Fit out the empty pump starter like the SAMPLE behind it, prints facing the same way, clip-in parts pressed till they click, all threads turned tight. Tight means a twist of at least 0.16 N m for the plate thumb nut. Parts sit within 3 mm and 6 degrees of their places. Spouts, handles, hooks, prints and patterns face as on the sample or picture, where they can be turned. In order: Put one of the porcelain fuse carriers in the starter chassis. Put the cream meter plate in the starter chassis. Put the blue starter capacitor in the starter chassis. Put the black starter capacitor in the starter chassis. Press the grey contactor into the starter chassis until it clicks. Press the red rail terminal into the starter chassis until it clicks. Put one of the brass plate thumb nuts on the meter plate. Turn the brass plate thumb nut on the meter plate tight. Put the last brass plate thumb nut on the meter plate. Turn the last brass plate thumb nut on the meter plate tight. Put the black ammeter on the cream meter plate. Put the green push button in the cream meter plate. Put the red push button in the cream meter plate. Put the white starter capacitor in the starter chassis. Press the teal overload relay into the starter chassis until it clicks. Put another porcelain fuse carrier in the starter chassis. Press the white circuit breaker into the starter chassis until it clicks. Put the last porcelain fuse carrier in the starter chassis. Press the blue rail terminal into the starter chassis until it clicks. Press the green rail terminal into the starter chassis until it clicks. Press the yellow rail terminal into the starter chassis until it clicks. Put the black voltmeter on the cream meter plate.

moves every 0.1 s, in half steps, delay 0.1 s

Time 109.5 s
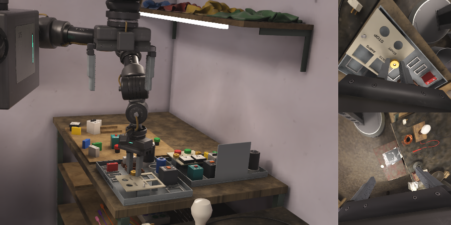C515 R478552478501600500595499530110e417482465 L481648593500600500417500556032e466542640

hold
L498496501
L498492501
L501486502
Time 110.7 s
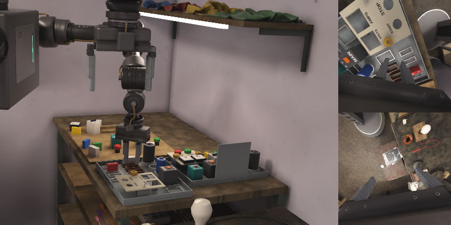C515 R478552478501600500595499530110e417482465 L477643610500600500403500522031e468539660

L473506611501432502500
L479504588501446502500e486502584
L487502555500464500500
L492502529500482500500
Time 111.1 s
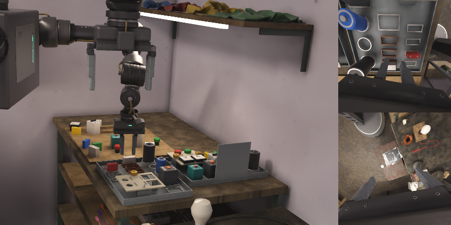C515 R478551478501600500595500530110e417482465 L471644632500600500403500476031e465541682

L496504511
L500500503501498502500
hold
hold
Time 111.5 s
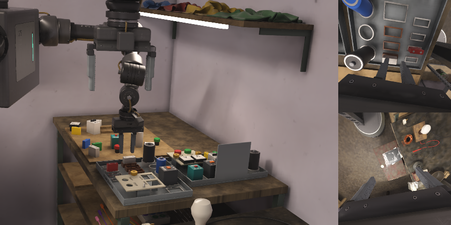C515 R478552478501600500595500530110e417481465 L470645636500600500405500468031e464541686

hold
B500500495
B500500481
R499500498 B500500464
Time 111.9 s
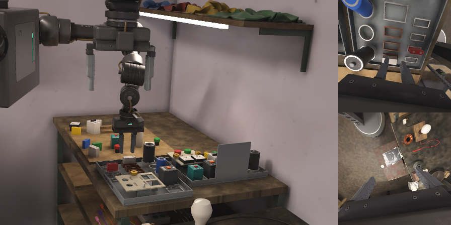C515 R477552477501600500596500529110e417481465 L471645635499600500405499468031e464541686

L499498496 B500500453
B500500456
B500500471
hold
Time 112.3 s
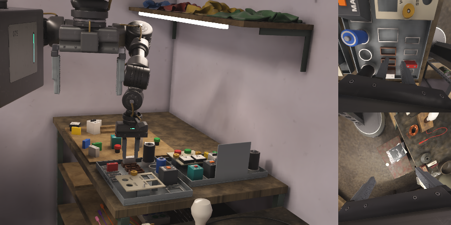C515 R463552464501600500598499518110e402481459 L475644622499600500402499479031e474541672

L502502509
hold
hold
hold
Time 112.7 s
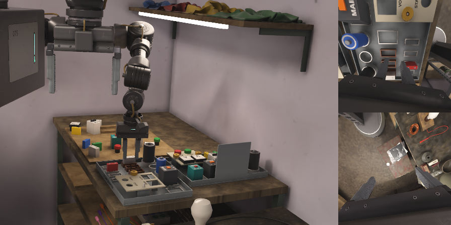C515 R461551463501600500599500517110e399481458 L476645621499600500402499481031e476541670

R498502494
hold
hold
hold
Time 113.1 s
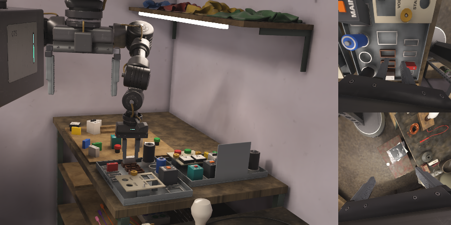C515 R461552462501600500599499516110e399481458 L475644620499600500402500481031e475541671

L499500508500496500509
L498496517500490500500
L495492544500474500500
L494488575500456500500
